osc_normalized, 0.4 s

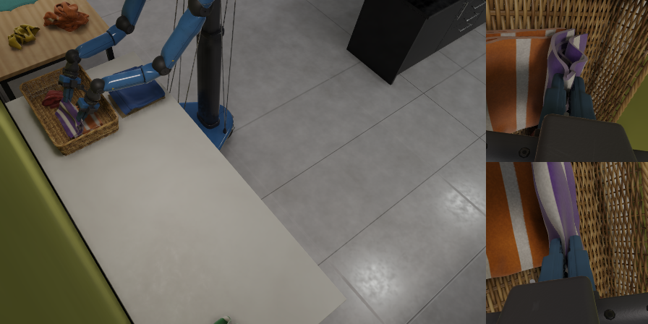R 720 -71 915, 53 36 -77, 82 0 57, 8. L 717 74 910, 57 -12 -81, 82 0 57, 9. Base. Camera 960 1541 2554, -39 -40 -83, -79 60 8

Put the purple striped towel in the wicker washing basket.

[-0.185, -0.001, -0.116, -0.007, 0.312, -0.002, 0.89, -0.182, -0.004, -0.113, -0.001, 0.317, 0.011, 0.89, 0.000, 0.000, 0.000]
